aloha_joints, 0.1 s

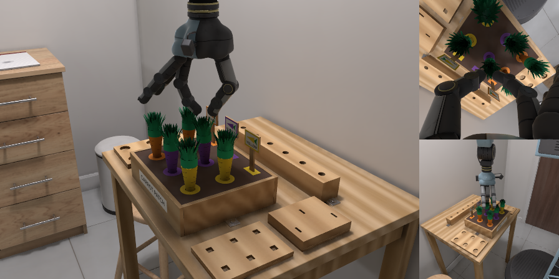R joints -54 57 -23 130 -77 -20 -25, 443 231 199, 0 0 -100, -79 61 0, 13, tips 0 -19 176, 30 124 157, 0 17 178, -30 125 157. Torso joints 813. Camera 217 -503 472, 28 87 -42, 95 -31 0
[-0.935, 0.994, -0.409, 2.263, -1.350, -0.345, -0.442, 0.09, 0.000, -0.019, 0.176, 0.030, 0.124, 0.157, 0.000, 0.017, 0.178, -0.030, 0.125, 0.157, 0.813]

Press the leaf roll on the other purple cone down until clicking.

[-0.939, 1.024, -0.411, 2.252, -1.306, -0.357, -0.475, 0.09, 0.000, -0.020, 0.176, 0.030, 0.124, 0.157, 0.000, 0.017, 0.178, -0.030, 0.125, 0.157, 0.813]
